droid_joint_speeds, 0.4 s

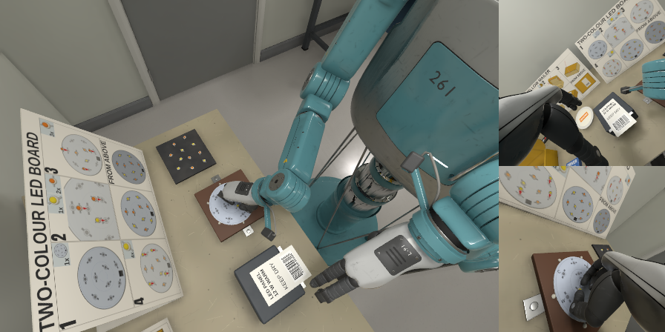R joints 23 1 -39 78 -24 -95 93, 455 -143 810, 0 0 -100, 53 -85 0, 4, tips 18 33 106, 18 61 108, 7 43 71. L joints 20 -4 -28 133 -14 -115 19, 397 100 1046, 0 0 -100, -100 0 0, 96, tips 15 12 123, 21 -106 124, 4 -106 125. Torso joints 400. Base. Camera 570 44 1484, -27 -36 -89, -85 53 4

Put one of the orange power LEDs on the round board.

[-0.04, 0.16, 0.04, 0.29, 0.08, -0.05, -0.21, 0.95, 0.000, 0.000, 0.000, 0.000, 0.000, 0.000, 0.000, 0.000, 0.003, 0.00, 0.00, 0.00, 0.00, 0.00, 0.00, 0.00, 0.00, 0.000, 0.000, 0.000, 0.000, 0.000, 0.000, 0.000, 0.000, 0.000, 0.000, 0.000, 0.000, 0.000]
